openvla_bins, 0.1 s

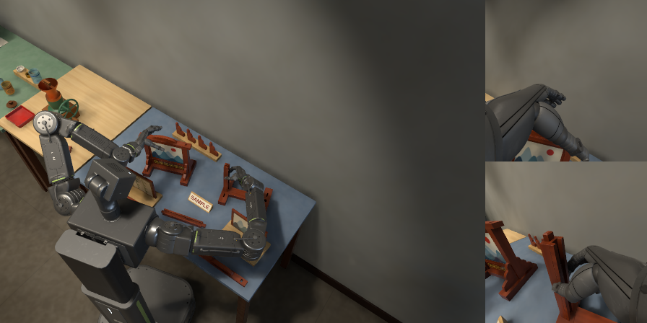R -68 66 1897, -74 23 63, 23 -79 57, 19, tips 18 24 104, 17 56 105, 8 55 105, -8 36 47, -18 35 43. L -340 -96 1683, 81 5 58, 18 92 -34, 81, tips 13 10 103, 18 -89 104, 3 -89 105, -11 -90 102, -24 -88 86. Base. Camera 2523, 4 -59 -81

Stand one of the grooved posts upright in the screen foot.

128 129 128 129 127 126 13 128 128 128 128 128 128 128 128 128 128 128 128 128 128 128 128 128 128 128 128 128 255 128 128 128 128 128 128 128 128 128 128 128 128 128 128 128 128 128 128
